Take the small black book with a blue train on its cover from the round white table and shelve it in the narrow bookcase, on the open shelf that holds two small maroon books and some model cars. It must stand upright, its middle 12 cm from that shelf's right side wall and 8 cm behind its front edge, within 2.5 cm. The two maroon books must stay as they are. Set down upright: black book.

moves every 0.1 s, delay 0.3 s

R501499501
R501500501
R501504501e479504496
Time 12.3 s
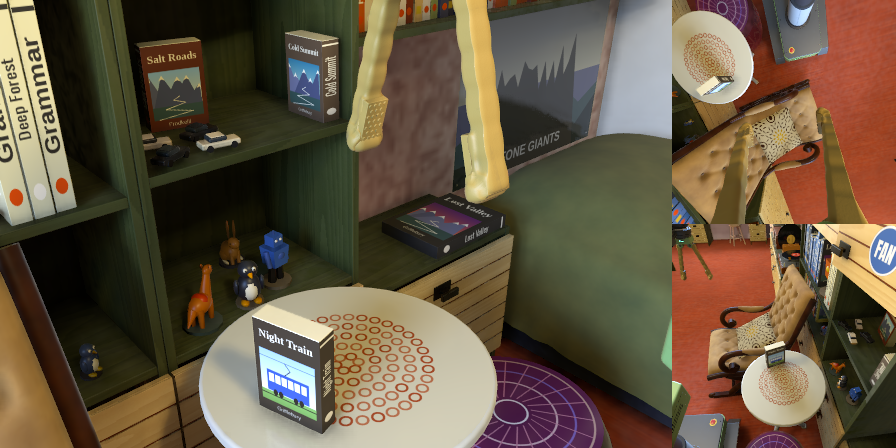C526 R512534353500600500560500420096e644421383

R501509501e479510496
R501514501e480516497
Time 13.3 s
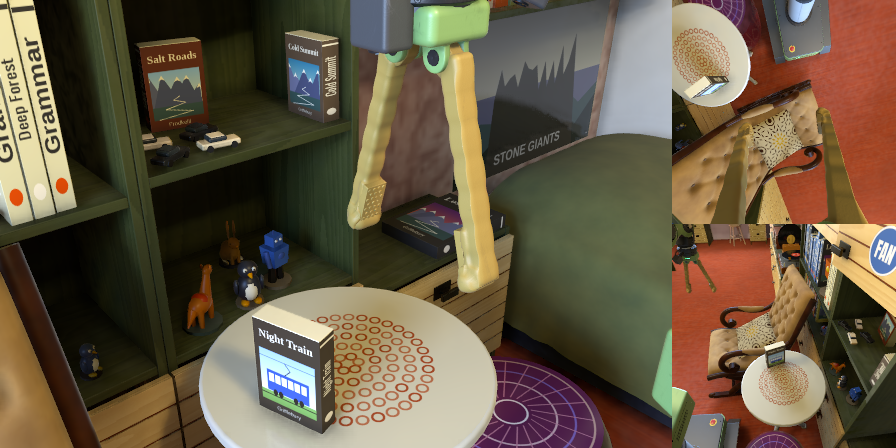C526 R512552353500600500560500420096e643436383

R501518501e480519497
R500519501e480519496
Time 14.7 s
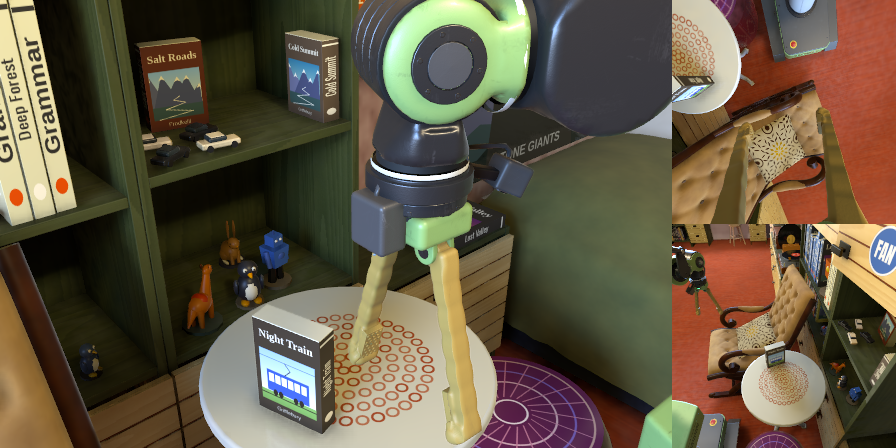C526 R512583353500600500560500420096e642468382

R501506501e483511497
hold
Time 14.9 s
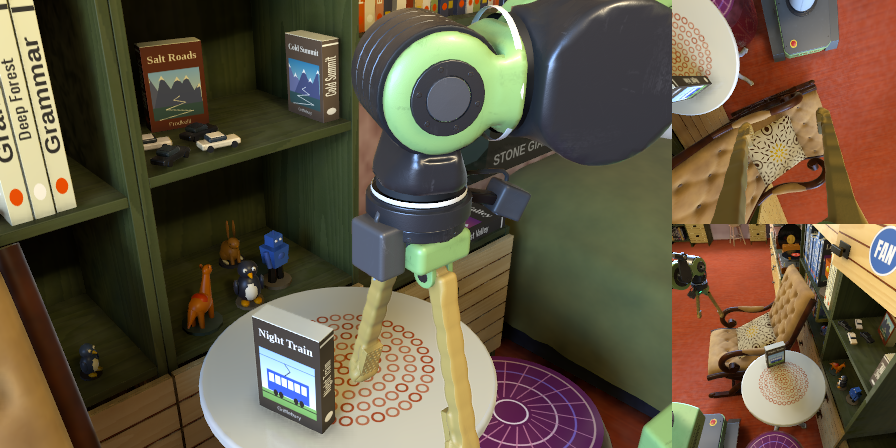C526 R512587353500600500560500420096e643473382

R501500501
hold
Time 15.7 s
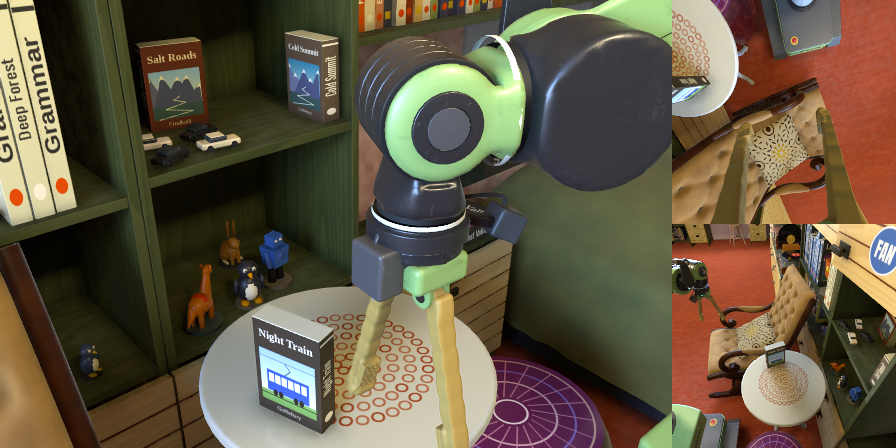C526 R510592355496600500556503417096e644476383

R488517523500514512500
R488516523500513513500
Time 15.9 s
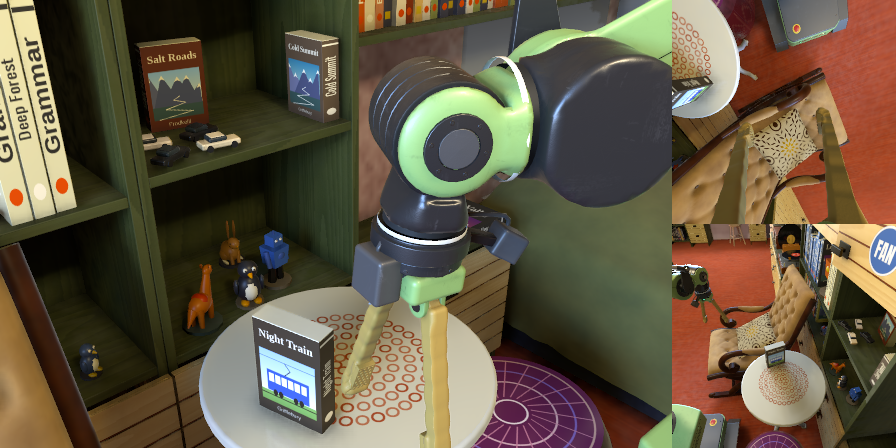C526 R508595357489599500550506414096e644476383

R490514524500513513500
R491513525500513513500
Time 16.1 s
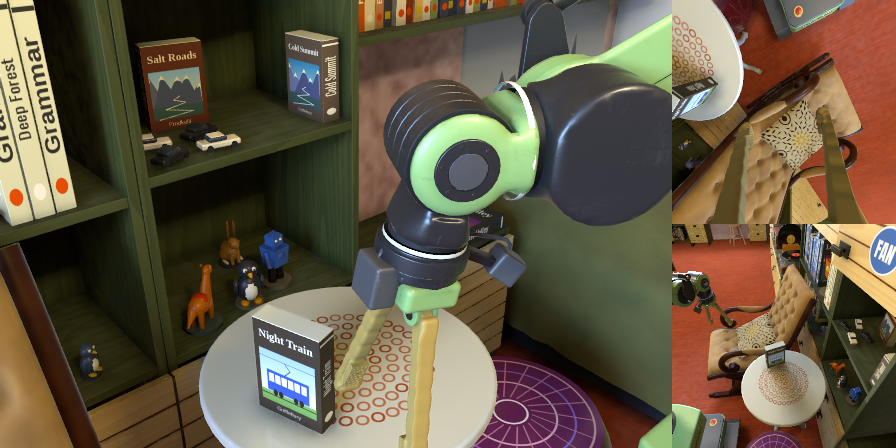C526 R505599362481598502540509409096e645476383

R492512526500513513500
R494511527501514513500
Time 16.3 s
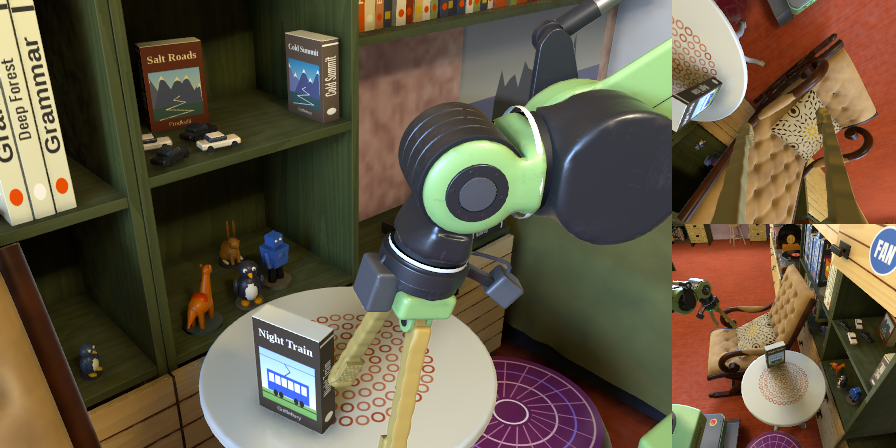C526 R502603367471596503530512405096e645476382

R495510528501514512500
R496509528500513512500
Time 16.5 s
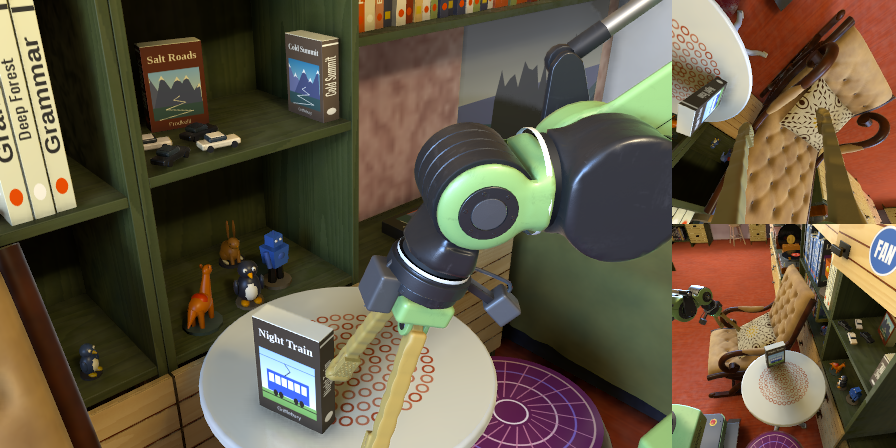C526 R499607374461592507516514402096e646476382

R497508529500514513500
R500507530501514513500
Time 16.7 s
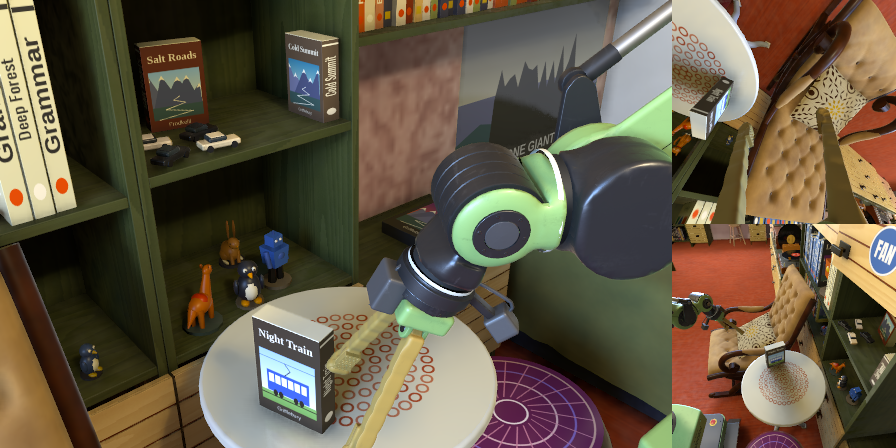C526 R498609378455589511507515401096e646476382

R502507530501513512500
R503506531500513512500
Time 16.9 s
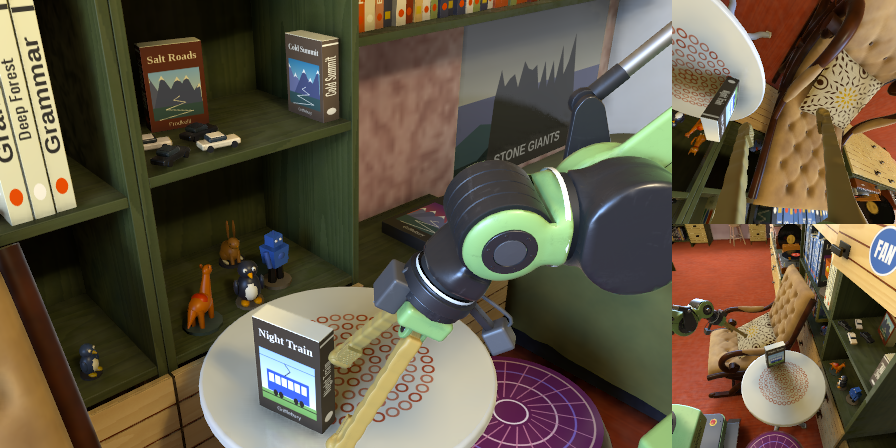C526 R497611386446583516492514401096e644476381

R504505531500514512500
R507504530500514512500
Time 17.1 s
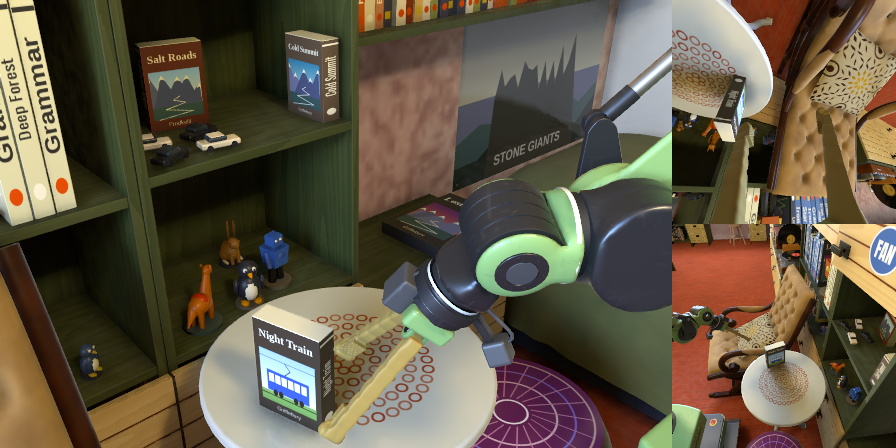C526 R497613392441578522481513403096e642475381

R509504530500514512500
R510504529500513511500
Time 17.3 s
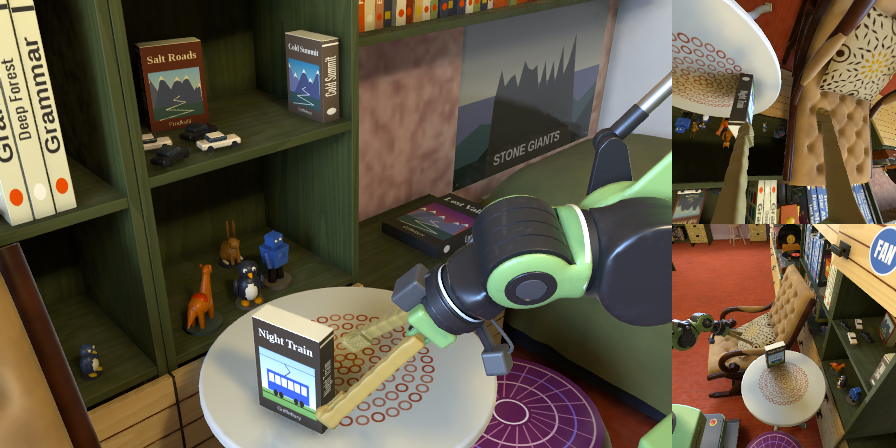C526 R497614397437573526473511404096e641475381

R510504527501512510500
R509502520501509507500
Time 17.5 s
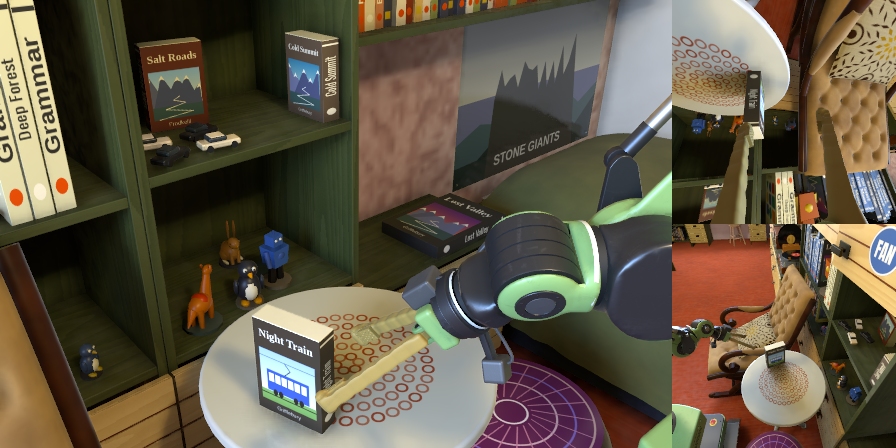C526 R498615404434567533462507408096e638475381

R507501513500506505500
R504500508
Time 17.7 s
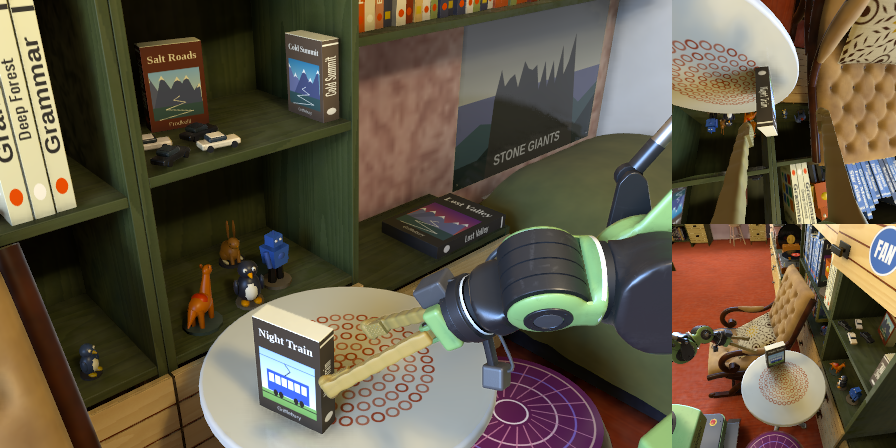C526 R500616410431562539453503412096e634475381

hold
R501499501
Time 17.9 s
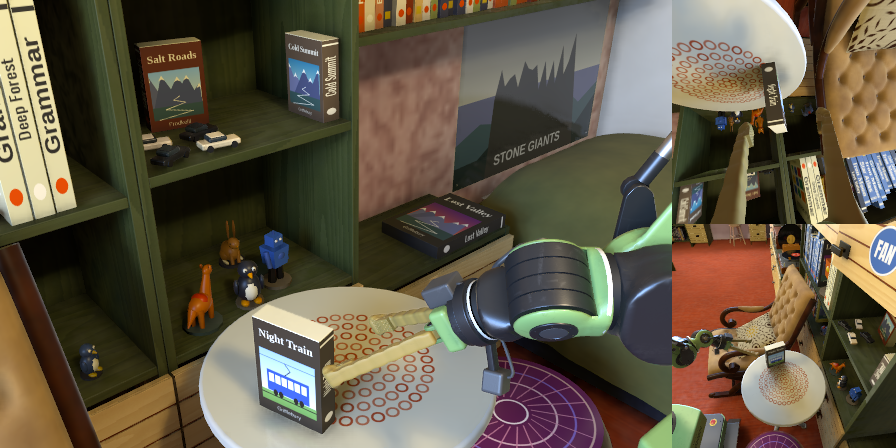C526 R502617414431558543448501415096e630475382

hold
hold
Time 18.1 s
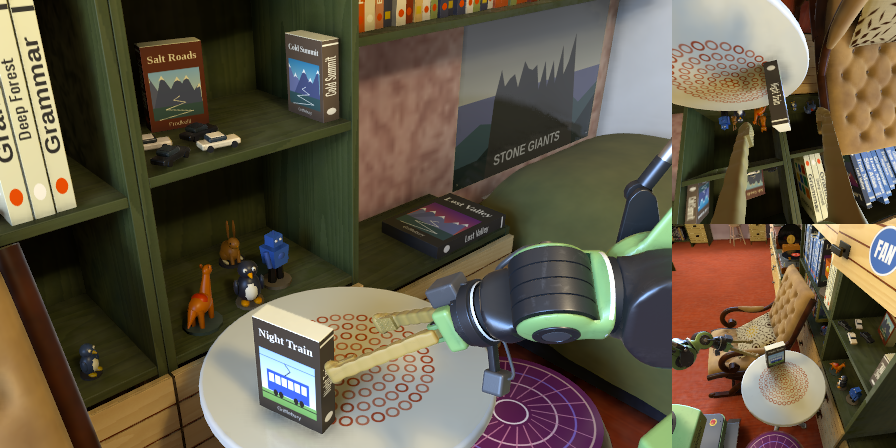C526 R502617415431557544446500416096e629476382

hold
hold
R501498502
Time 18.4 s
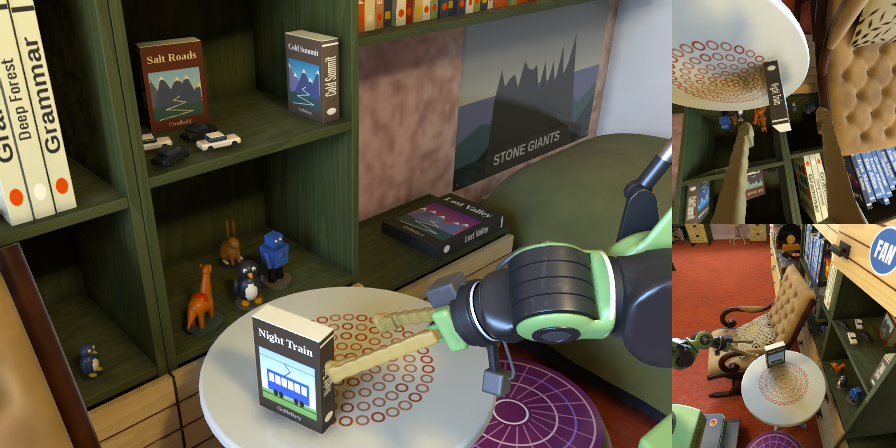C526 R502617415431557544446500416096e629476382

hold
hold
hold
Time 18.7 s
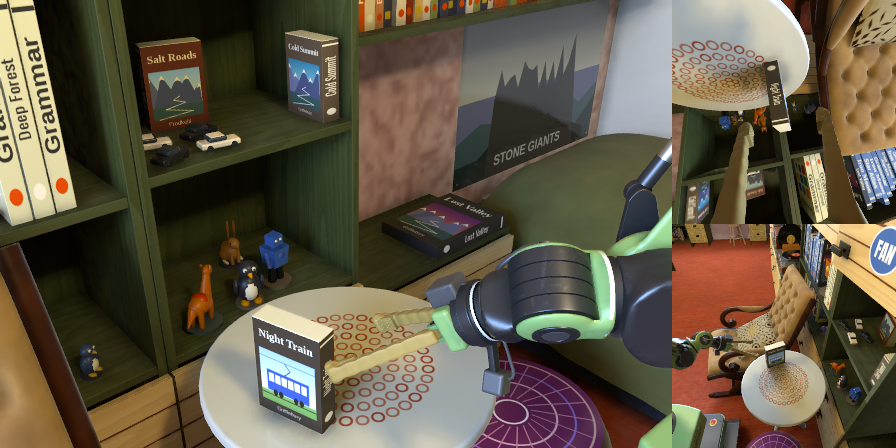C526 R502617415431557544446500416096e629476382

R496504505500500500475
R490510510
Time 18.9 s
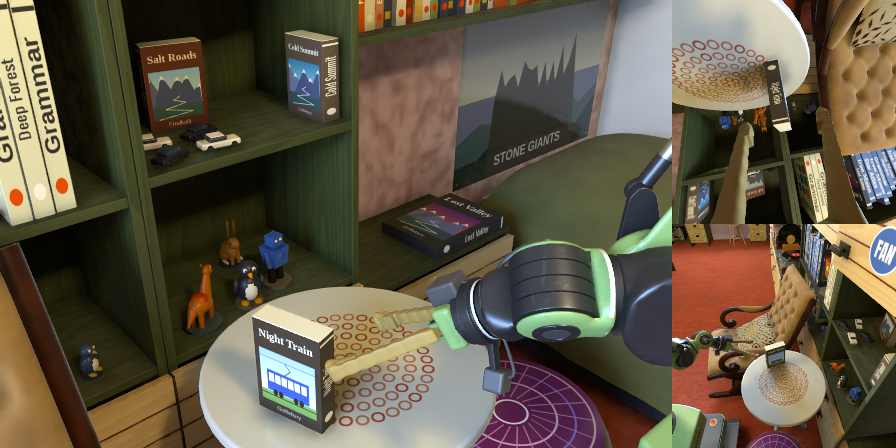C526 R502617415431557544446500416096e630476382

R483516516500501500500
R479519520
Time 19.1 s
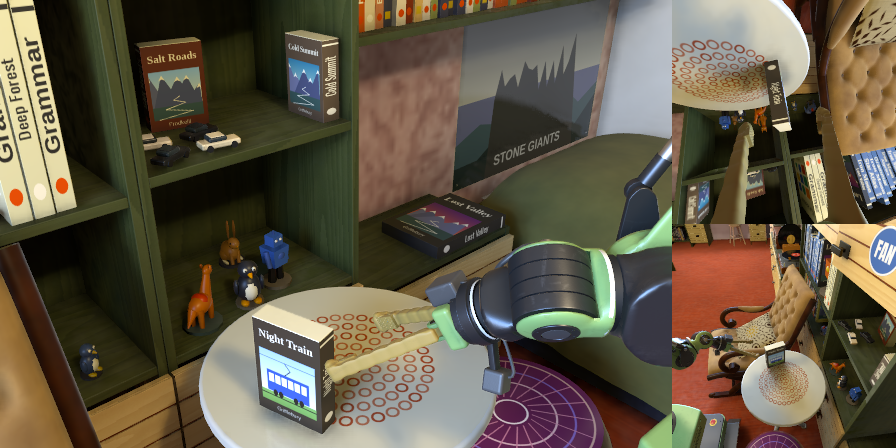C526 R502617415431557544446500416096e630476382

R475523522
R477522521
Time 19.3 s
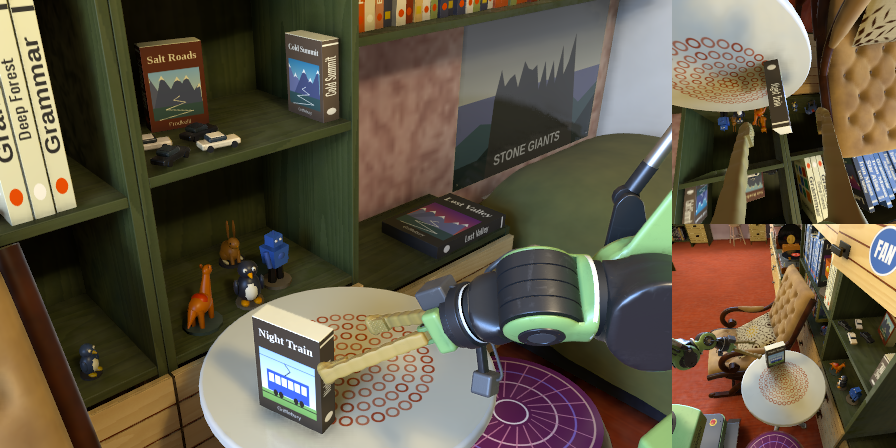C526 R498621419431557544446500416090e618477383

R479519517
R483515514500500500491
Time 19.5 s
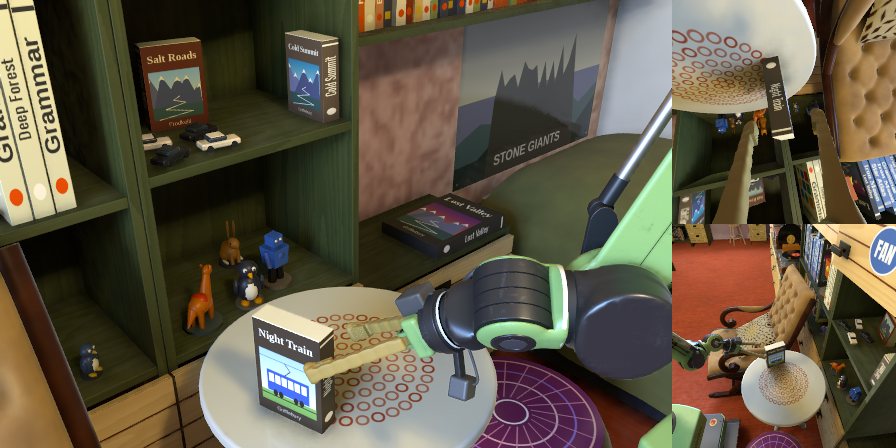C526 R493625422431557545446500416077e612478384

R488510510
R493506507499500499460
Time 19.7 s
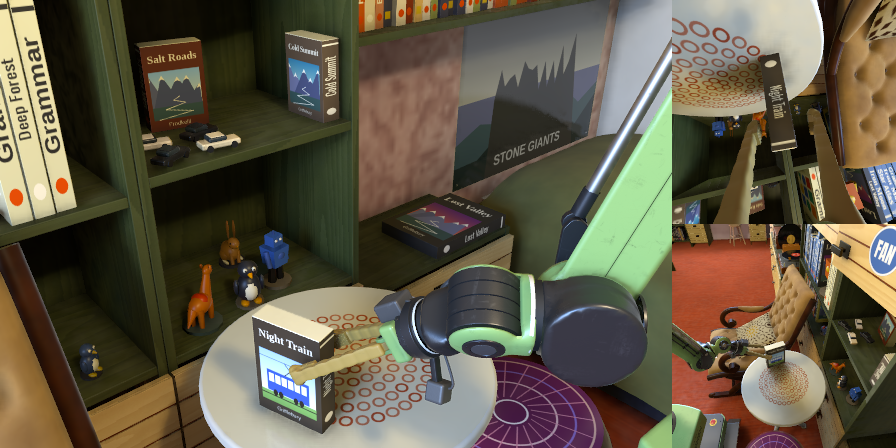C526 R487631427431557545446500416071e596482388

R497503504499500499460
R499501502500500500460
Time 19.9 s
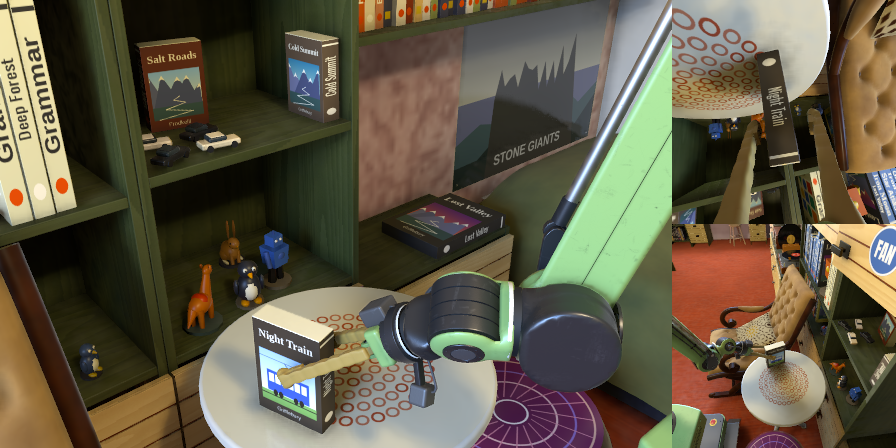C526 R484633429431557545446500416071e591484390

R500500501500500500460
R500499501500500500460
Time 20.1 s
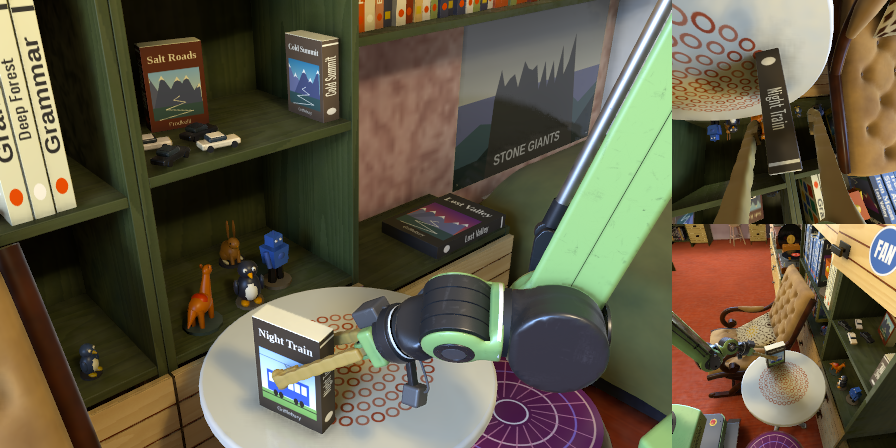C526 R483634430431557544446500416070e590484390

R500499501500500500460
R501499500500500500460
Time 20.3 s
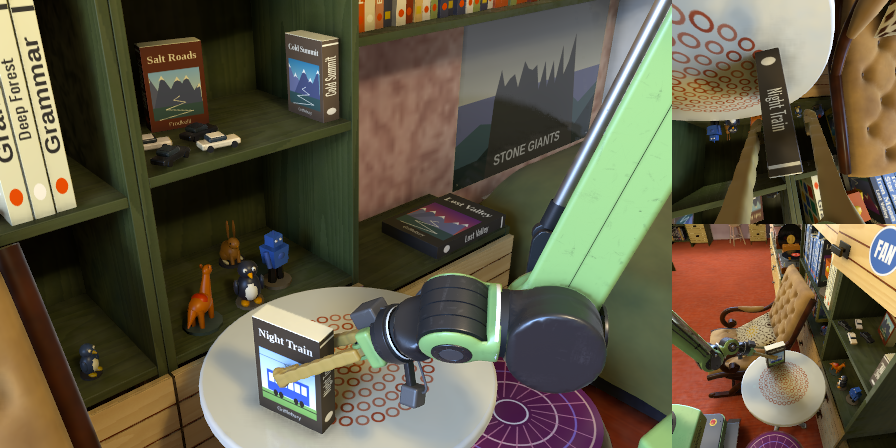C526 R483634430431557544446500416055e589485391

R501499501500500500466
hold
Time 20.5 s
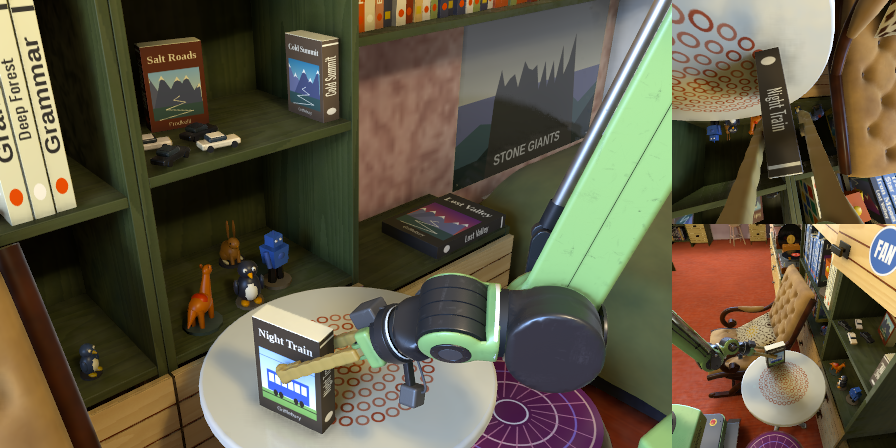C526 R483634430431557544446500416034e589485391

R501499501
hold
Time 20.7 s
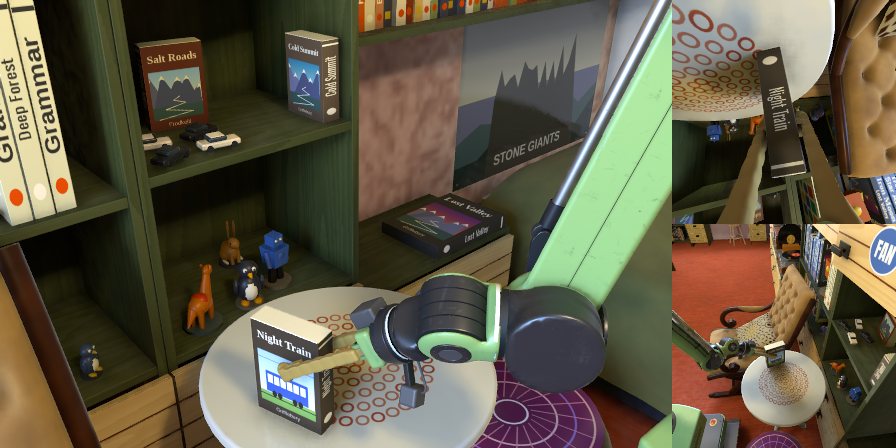C526 R483634430431557544446500416034e589485390

hold
R501493501
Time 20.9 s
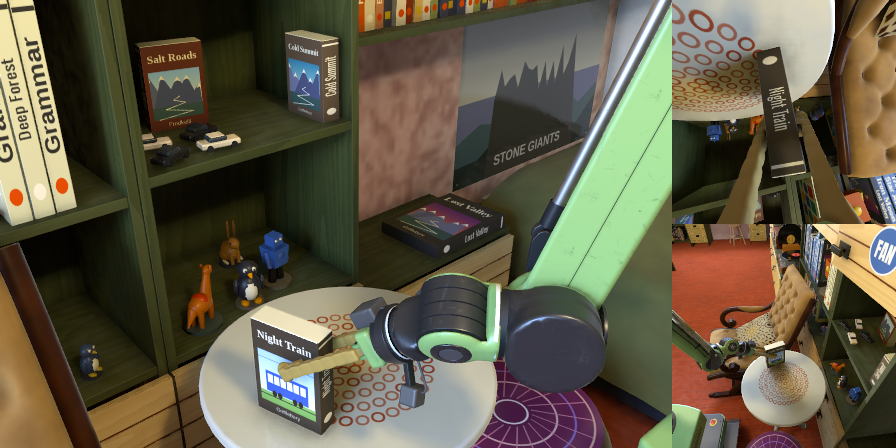C526 R483634430431557544446500416033e589485391

R501487502
R503479504
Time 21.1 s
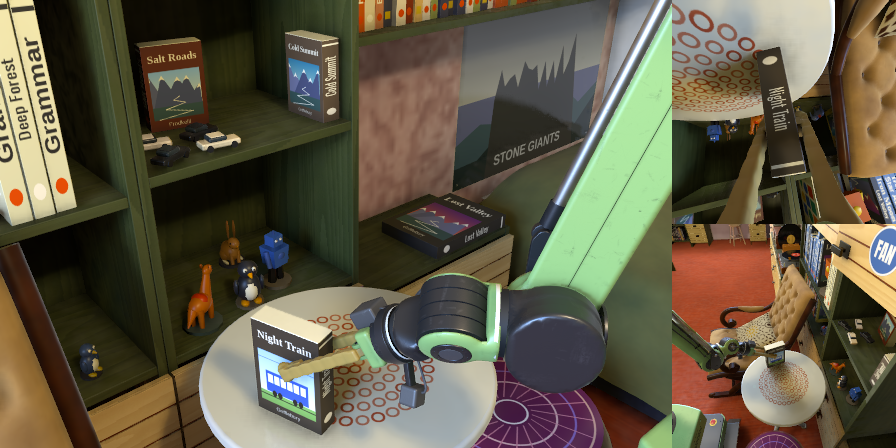C526 R483634430431557544446500416033e589485391

R503472507
R505465513500501501500
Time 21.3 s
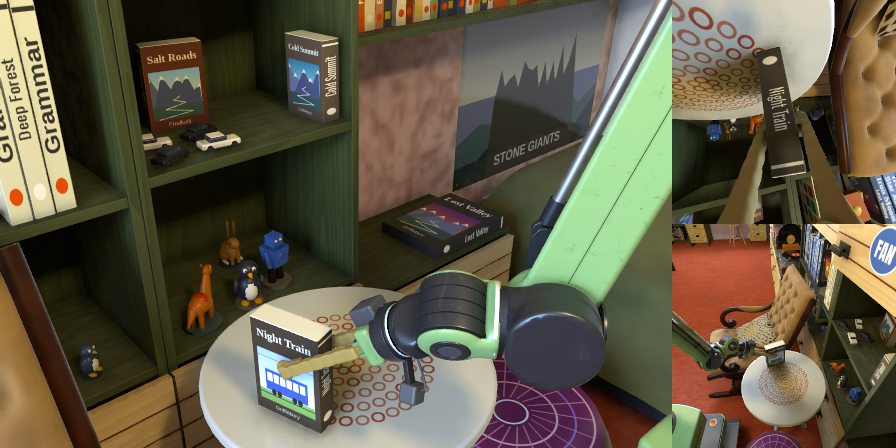C526 R483632430431558544446500416033e593483390

R506462519
R508460526501502501500
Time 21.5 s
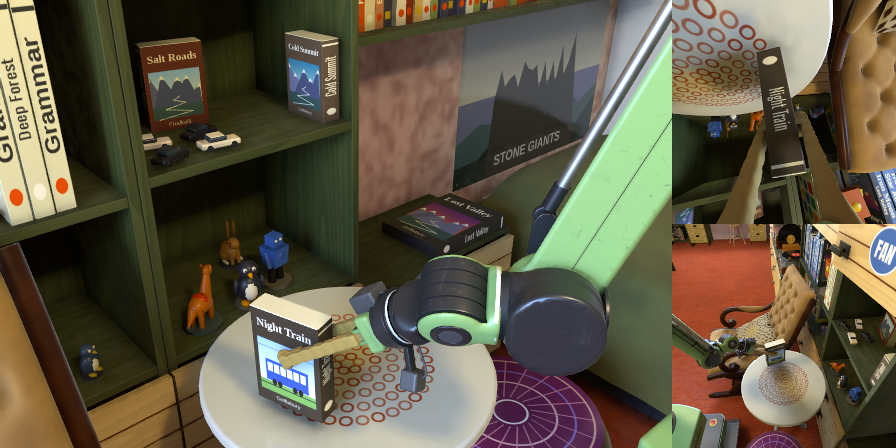C526 R483626431432558544446500416033e601481389

R510459531501504501500
R510461534501505501500
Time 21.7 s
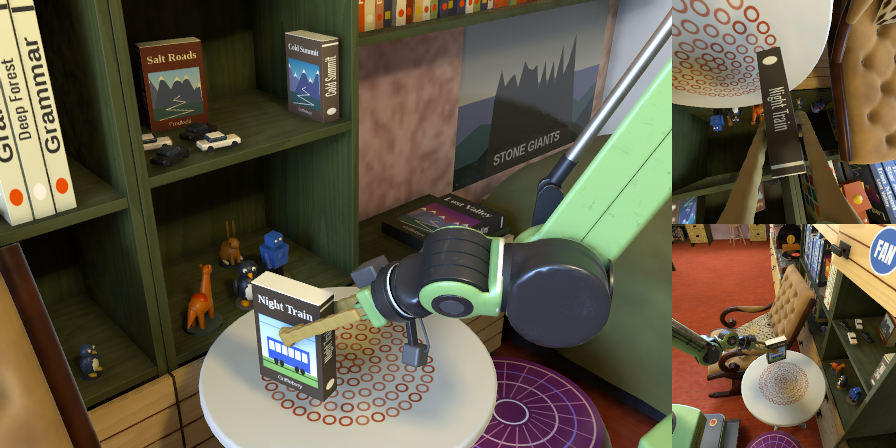C526 R484620434432558544445500416033e606479388

R511462537501506501500
R511464539501506502500
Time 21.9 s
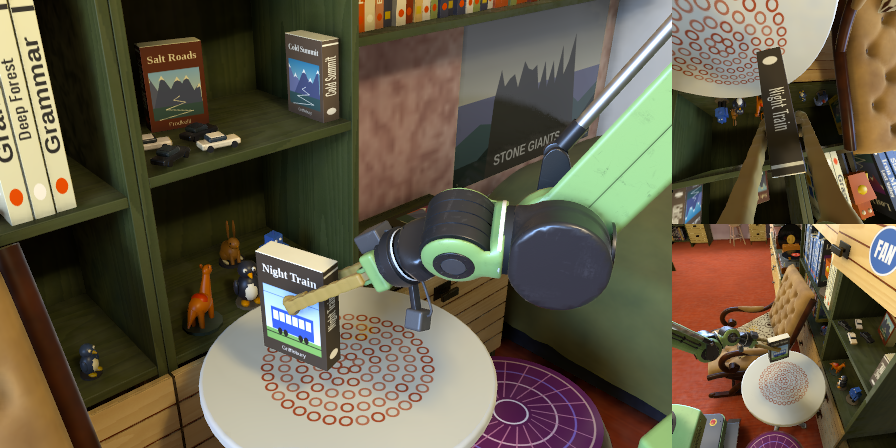C526 R486610441433559546443500418033e622476386

R512466541501506501500
R511468542501506501500
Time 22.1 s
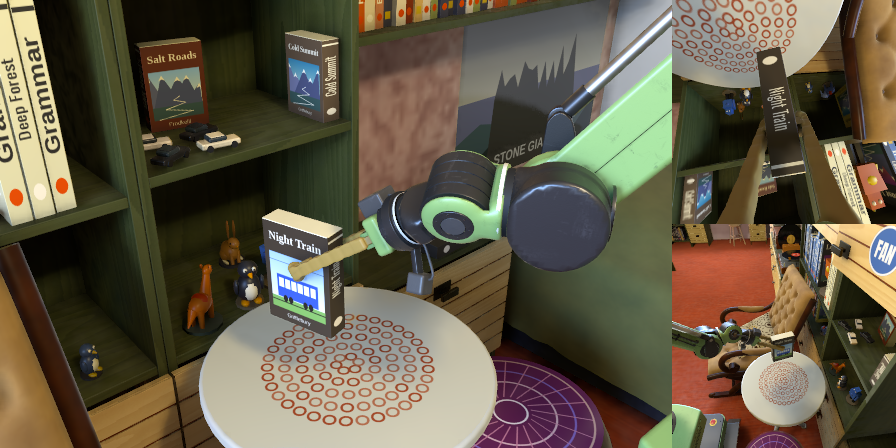C526 R488601449435559549440500420033e629476384

R511469542501506501500
R511470544501506500500
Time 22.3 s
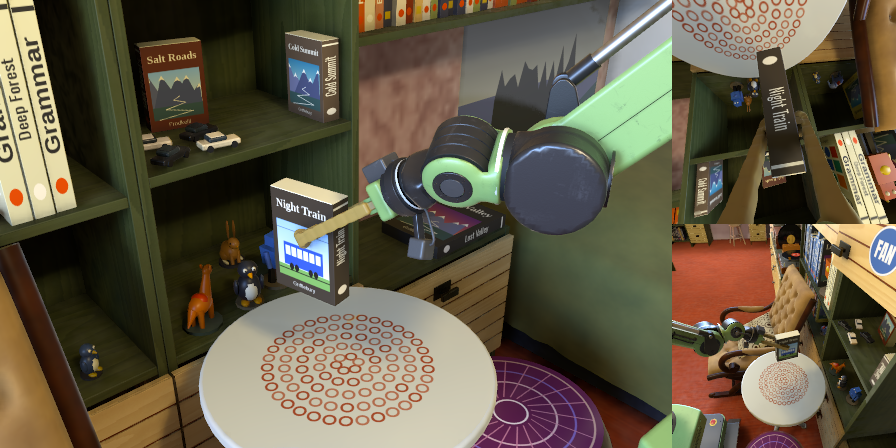C526 R490594458437558551437499423033e634475382

R511470544501506500500
R510471545501506501500
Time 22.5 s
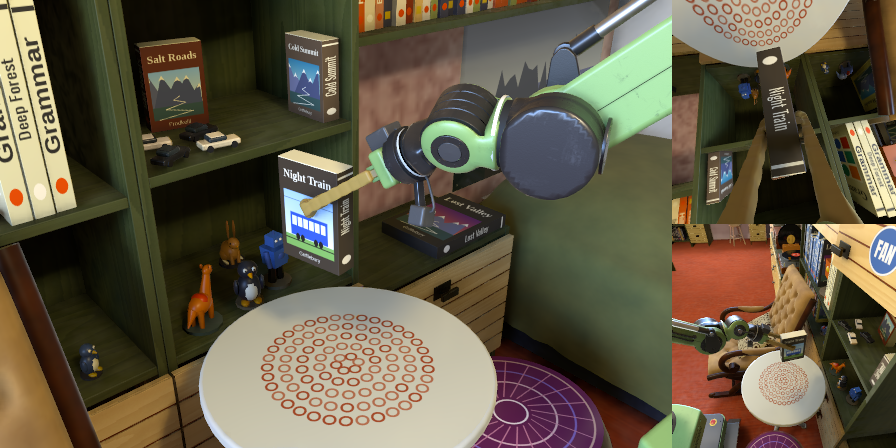C526 R491589465438558553434499425033e636475381

R509472545501506501500
R508473546501505500500
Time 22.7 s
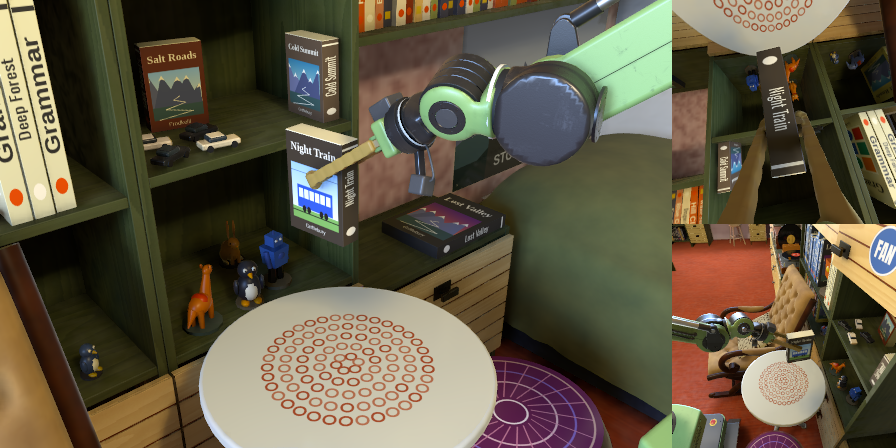C526 R493581476441558556430500428033e638475380

R507473546501505500500
R505476542501504501500
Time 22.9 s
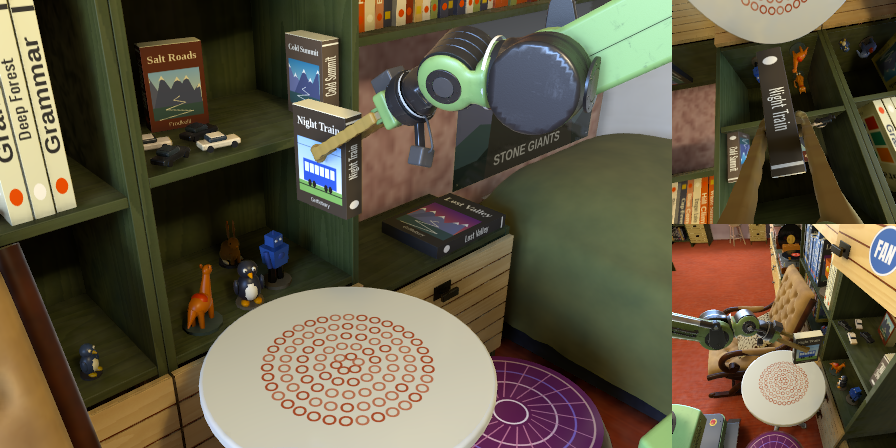C526 R495576483443558558428499430033e638475380

R502479537
R500482530501501500500
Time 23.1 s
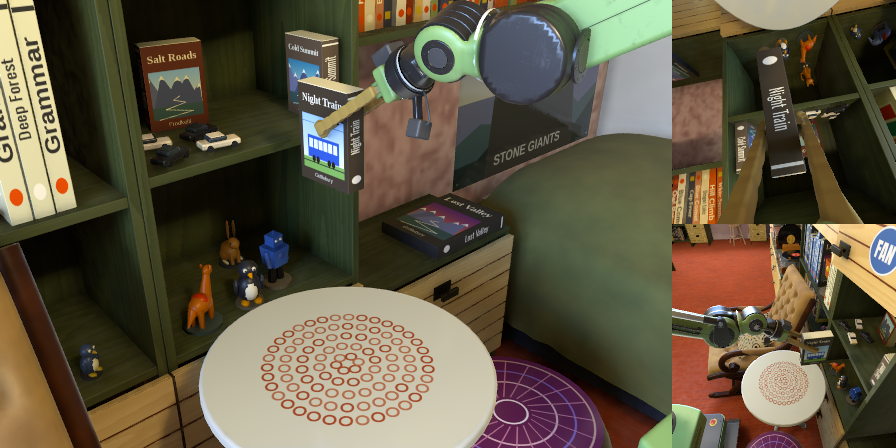C526 R496570493445558560426500433033e637475380

R499486524
R498489517
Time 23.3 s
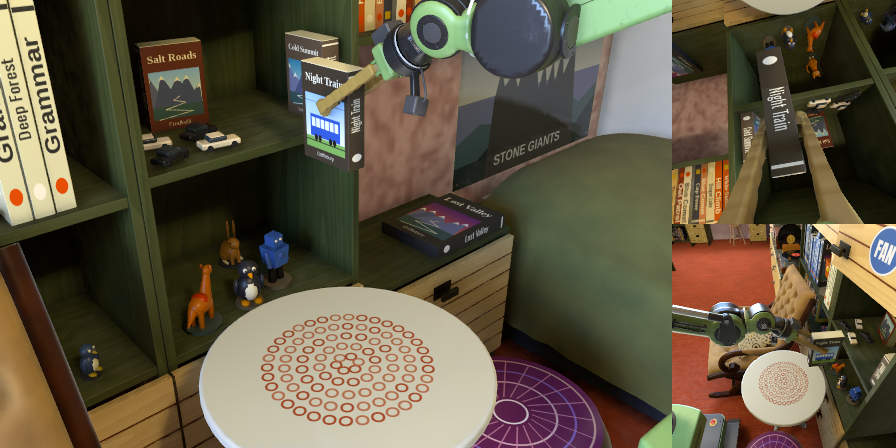C526 R496564504446557562424499434033e634475383

R498492512
R499496506
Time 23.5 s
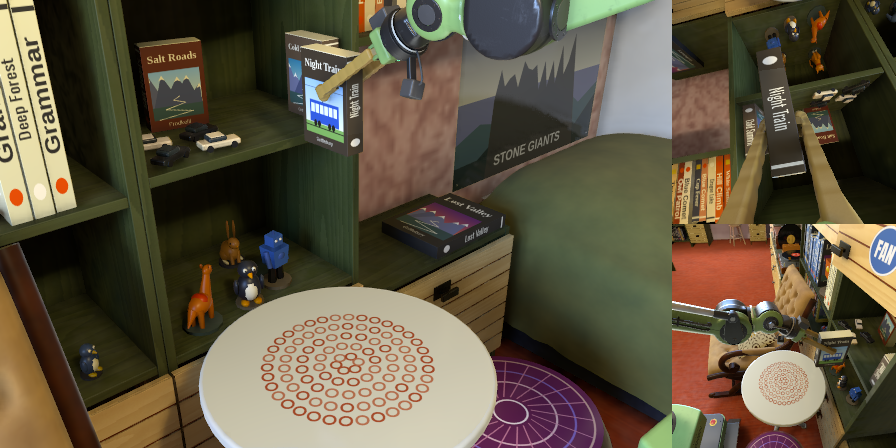C526 R496561509447558562424500435033e632475384

R500498502
hold
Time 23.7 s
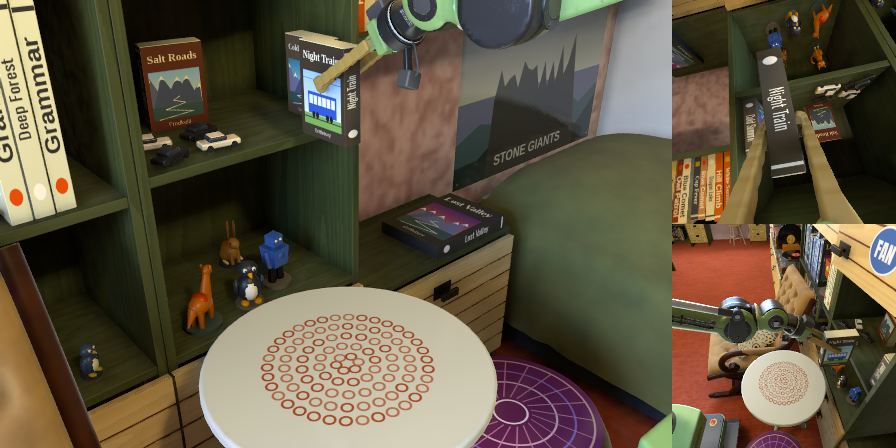C526 R495560511447558562424500435033e632475385

hold
hold
